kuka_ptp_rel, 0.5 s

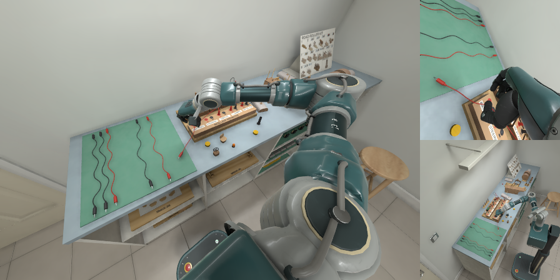R joints 90 72 -98 117 65 -50 22, 524 -235 952, 9 -13 -99, 87 50 2, 12, tips 17 28 106, 17 67 108, 6 44 74, -10 40 66, -21 39 60. Torso joints 685. Base. Head -36 52. Camera 114 -48 1399, 50 -36 -79, -58 -81 0

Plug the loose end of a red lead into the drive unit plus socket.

PTP_REL {A1 -6.57, A2 -3.78, A3 -3.59, A4 -8.15, A5 19.87, A6 13.58, A7 -7.55}
GRIP(12.3)
SET_torso({t1 -1.7})
